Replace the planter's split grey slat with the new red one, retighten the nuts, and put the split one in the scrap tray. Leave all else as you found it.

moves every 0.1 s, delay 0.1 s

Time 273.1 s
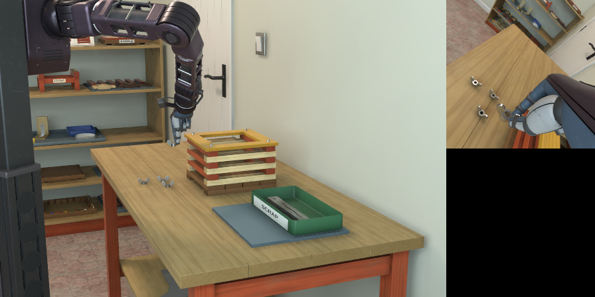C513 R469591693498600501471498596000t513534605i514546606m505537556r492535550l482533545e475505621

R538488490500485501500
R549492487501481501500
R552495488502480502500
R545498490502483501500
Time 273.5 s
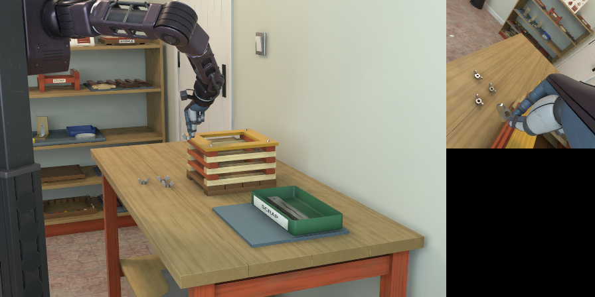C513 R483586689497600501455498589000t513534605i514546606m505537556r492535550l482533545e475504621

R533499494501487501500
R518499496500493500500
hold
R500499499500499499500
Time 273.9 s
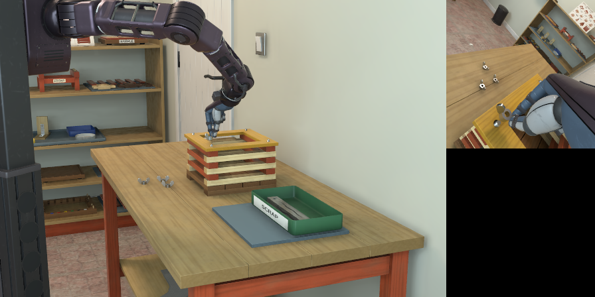C513 R497585686494600502440495580000t513534605i514546606m505537556r492535550l482533545e479504629

R499500500
hold
hold
R499502501
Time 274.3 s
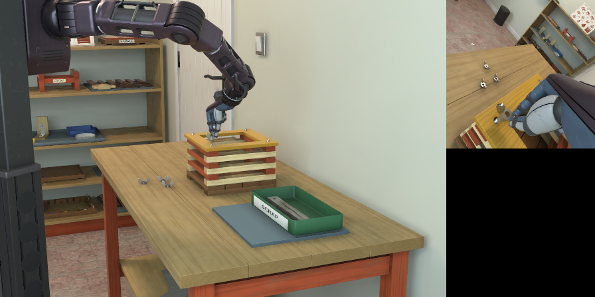C513 R497585686495600502439495579000t513534605i514546606m505537556r492535550l482533545e479504630

R499505501499500500500
R499507501
R499507501499501500500
R499506501e499506500
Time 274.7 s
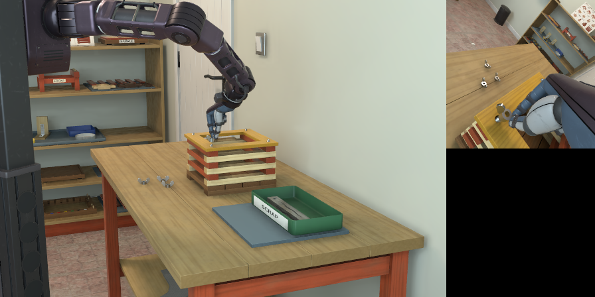C513 R497587686495600502439496579000t513534605i514546606m505537556r492535550l482533545e479505631

R499504500
R499503500500500499500
R499502500
hold
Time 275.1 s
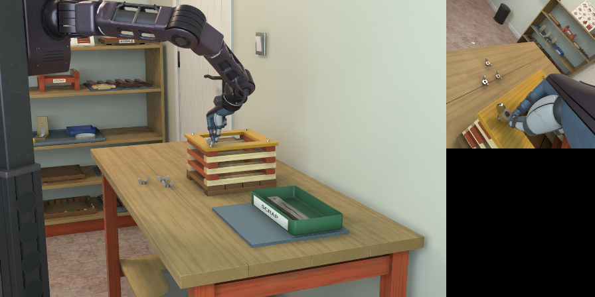C513 R497589686495600501440496580000t513534605i514546606m505537556r492535550l482533545e479506631

hold
Rt501505498i501494498r500500499l500501500
Rt500502499i500498499r500500499l500501500
Rt500499500i500501500r500500501l500499500
Rt500497500i500503500r500500501l500499500
Rt500495500i500505500
Rt500492500i499508500m500500502r500500502l500500501
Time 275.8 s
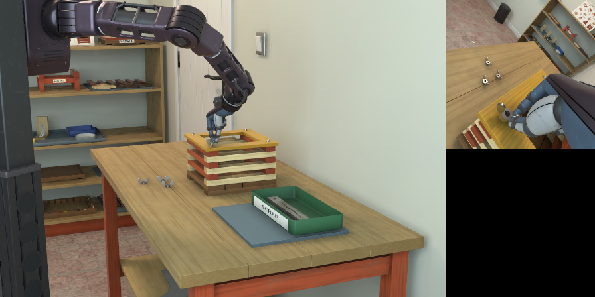C513 R497590686496600501440496580000t513533605i514548606m505537556r492534551l482533545e479506631

Rt500494500i499505500m500501503r500499502l500500503
Ri499502500m500501503r500499503
Rm500501503l500500503
Rm500500502r500500502
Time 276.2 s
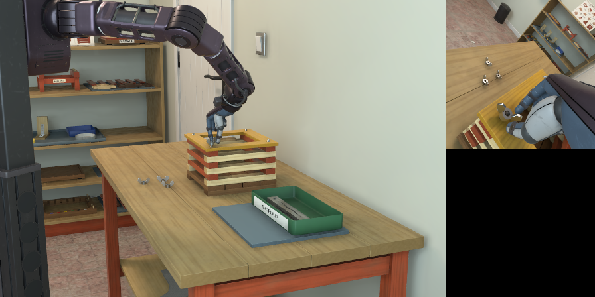C513 R497590686496600501440496580007t513526605i513554606m505537559r492534553l482533548e479506631

Rt500498500i500501500
R497499500m500500501r500500501l501500501
R495499499500501500500t500496500i500504500m500500501r500500501
R494499498500506500500e495503489
R494499497499512500500t500496500i500504500e493503483
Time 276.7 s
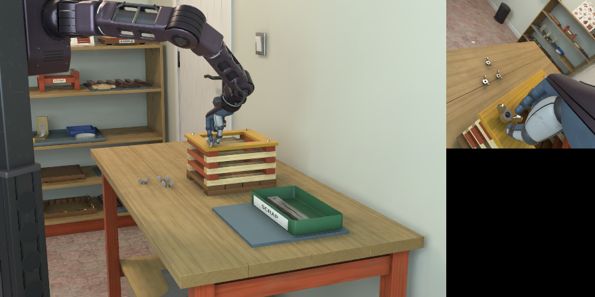C513 R497590686496600501440496580010t513524605i513555606m505538561r492534555l482533550e479506630

R494499497499517500500t500497500i500503500m500499501
R493499498500518500500t500496500i500504500
R492500500500518500500t500496500i500504500
R491500502499517500500t500496500i500504500
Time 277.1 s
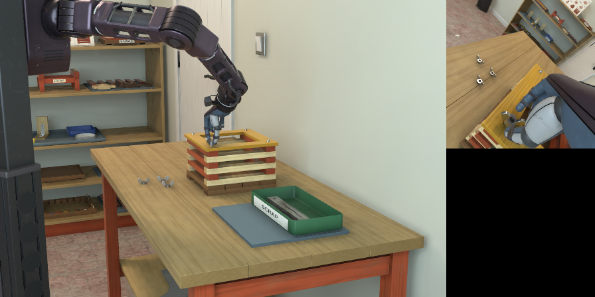C513 R495590685496600501456497590015t512520605i513559606m505537562r492534555l482533550e476507624

R491500505499517499500t500496500i500504500
R492499507499518499500t500496500
R493499508500518499500
R494499509500517500500
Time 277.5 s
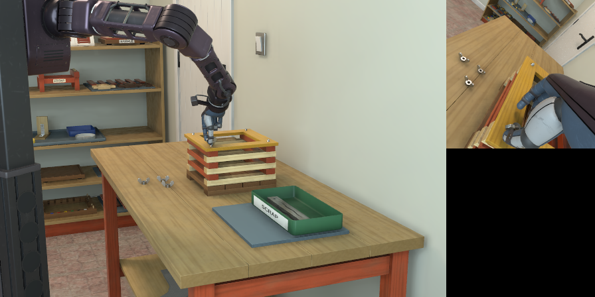C513 R492590686497600501478498598022t512515605i513564606m505537562r492534555l482533550e474506619

R496500510500517500500
R497500510499517500500t503503500
R500500511499518500500t504504500
R502499512499518500500t504506500
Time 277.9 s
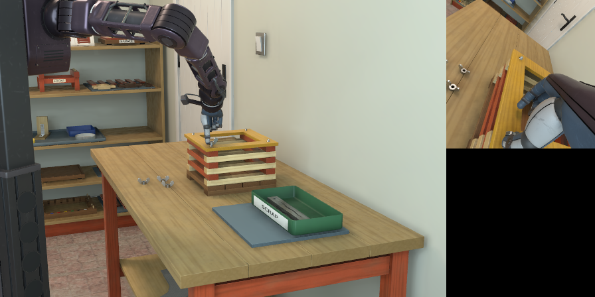C513 R491590689497600501501499600028t510510605i513564606m505537562r492534555l482533550e473506618

R505499511500518500500
R507500511500518500500t503508499
R509500509500518499500t502508499
R511500507499518499500t501508499
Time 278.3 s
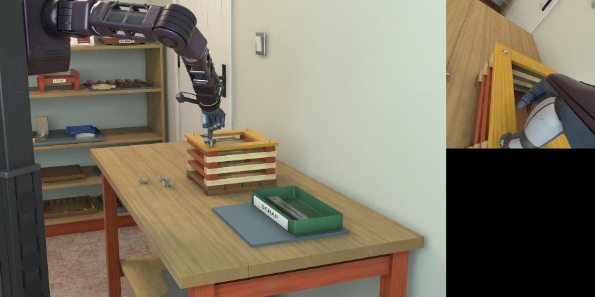C513 R493590692497600501524499597027t514511605i513564606m505537562r492534555l482533550e474506619

R513500504499518499500t500507499
R514500501499518500500t499506499
R514500499500518499500t498505499
R514500496500518499500t497504500
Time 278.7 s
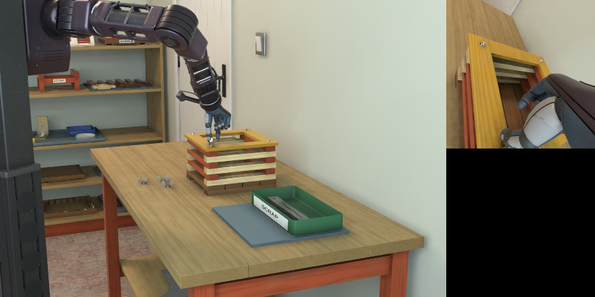C513 R497590694498600501546500589022t516516604i513564606m505537562r492534555l482533550e475506621

R512500493499517499500t496502500
R510500491499518500500t495501500
R508500489499518500500t494499500
R506500488500517500500
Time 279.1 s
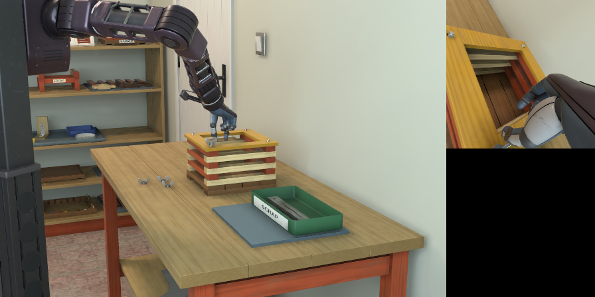C513 R502590692499600501565500576019t516518604i513564606m505537562r492534555l482533550e475507620

R503500487500517499500t494497500
R500501487499516499500t495496500
R497501488499511500500
R494501490t496494501
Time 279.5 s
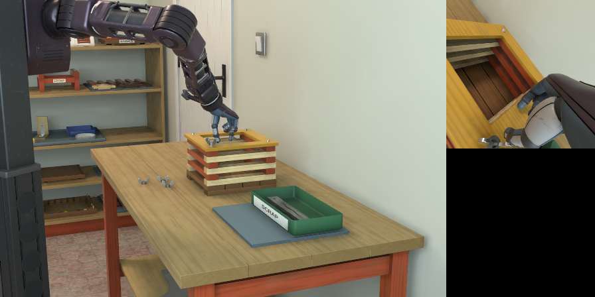C513 R504590687500600501581500559019t512519604i513564606m505537562r492534555l482533550e474506619

R492500492t497494501
R489500495t499493501
R488500498
R488500500t502494500
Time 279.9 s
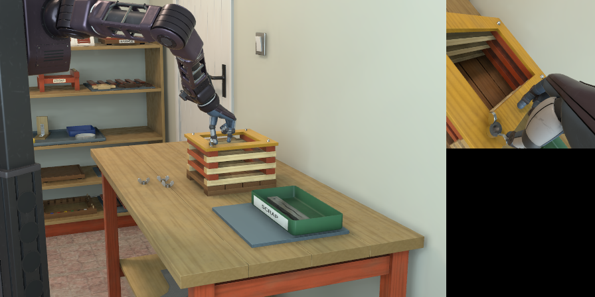C513 R502590684499600500583500556022t509516605i513564606m505537562r492534555l482533550e473506617

R489499503t503495500
R490499505t504496500
R490500507t505498500
R492500508t505499500
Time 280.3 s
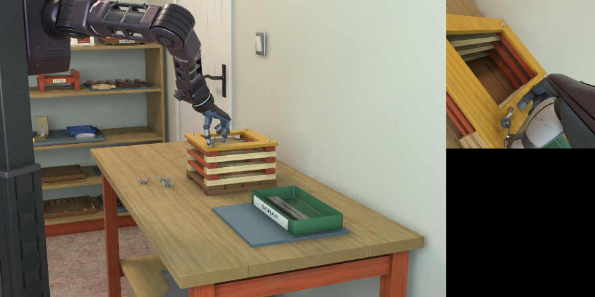C513 R498590684499600500583500556026t509512604i513564606m505537562r492534555l482533550e473506617

R494500510t505500500
R496499511t505500500
R498499511t505501500
R501499511t505502500
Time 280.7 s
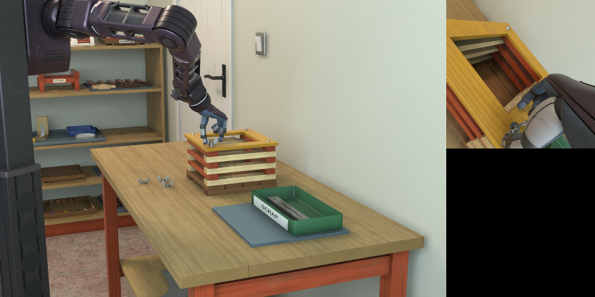C513 R496590687499600500583500556027t511510604i513564606m505537562r492534555l482533550e474507619

R504500511t504504500
R506500510
R507500508t503506500
R509500505
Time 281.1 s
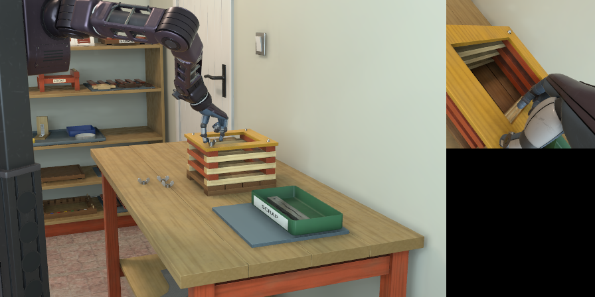C513 R497590691499600500583501556028t514510604i513564606m505537562r492534555l482533550e475508622

R510500503t501507500
R510499501t500507500
R509499499t499507500
R509500496t498506500
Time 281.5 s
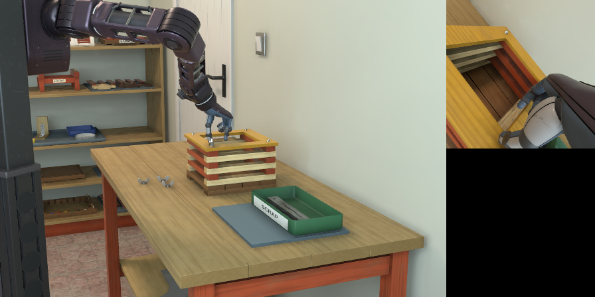C513 R500590692499600500583501556025t516512605i513564606m505537562r492534555l482533550e476508623

R508500494t497505499
R506500492t496504499
R504500491t495503499
R501500489t494501500
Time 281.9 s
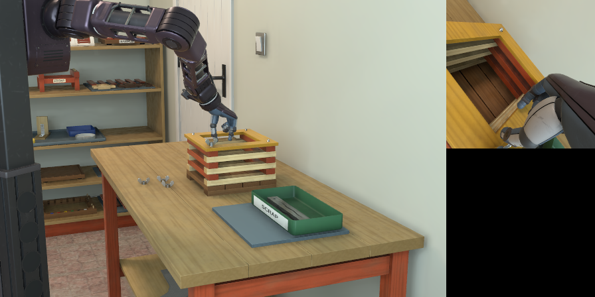C513 R504590690499600500583500556020t516517604i513564606m505537562r492534555l482533550e475507622

R499500489t494499500
R496501489t494497500
R494501490t495496500
R492501491t496494500
